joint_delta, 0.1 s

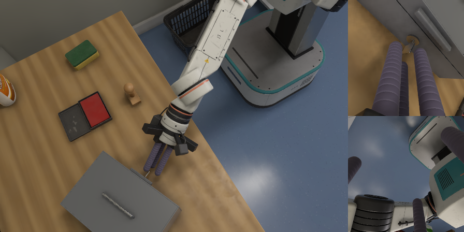R joints 150 16 81 74 87 144 -172, 434 3 241, 0 1 -100, 0 -100 -1, 116. L joints 125 -13 -52 61 71 -36 50, 900 474 43, 74 35 -58, 67 -24 70, 21. Torso joints 449. Camera 874 705 814, -11 -39 -91, -87 49 -10

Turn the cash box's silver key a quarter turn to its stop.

R501500500501500501500500 L478516497468494504512500
